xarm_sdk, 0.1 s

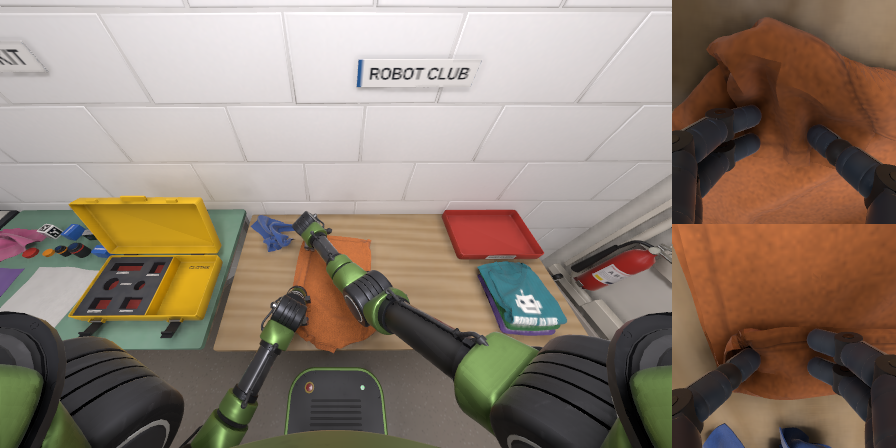R 653 108 21, 2 6 -100, -99 12 -1, 34, tips 0 -26 145, 12 25 147, -12 25 147. L 354 119 20, 0 -5 -100, 100 8 -1, 34, tips 0 26 145, 12 -25 147, -12 -25 146. Base. Head 0 52. Camera 108 2 856, 61 0 -79, 0 -100 0
right.set_servo_cartesian([653.5, 107.8, 21.4, -179.4, 3.4, -97.0])
right.set_gripper_position(229)
right.move_thumb(0.0, -26.2, 145.4)
right.move_index(11.5, 25.2, 146.7)
right.move_middle(-11.5, 24.6, 146.8)
left.set_servo_cartesian([354.4, 119.5, 20.4, -179.6, 2.8, 94.8])
left.set_gripper_position(231)
left.move_thumb(0.0, 26.4, 145.3)
left.move_index(11.5, -24.8, 146.6)
left.move_middle(-11.5, -25.0, 146.5)
base.move(0.0, 0.0, 0.0)
head.move(0.1, 52.0)

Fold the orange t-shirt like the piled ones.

right.set_servo_cartesian([653.5, 107.7, 20.9, -179.4, 3.4, -97.0])
right.set_gripper_position(185)
right.move_thumb(0.0, -21.2, 145.4)
right.move_index(11.5, 20.3, 146.7)
right.move_middle(-11.5, 19.6, 146.8)
left.set_servo_cartesian([354.4, 119.3, 19.2, -179.7, 2.9, 94.8])
left.set_gripper_position(193)
left.move_thumb(0.0, 22.4, 145.3)
left.move_index(11.5, -19.8, 146.5)
left.move_middle(-11.5, -20.0, 146.4)
base.move(0.1, 0.0, 0.0)
head.move(0.1, 52.1)
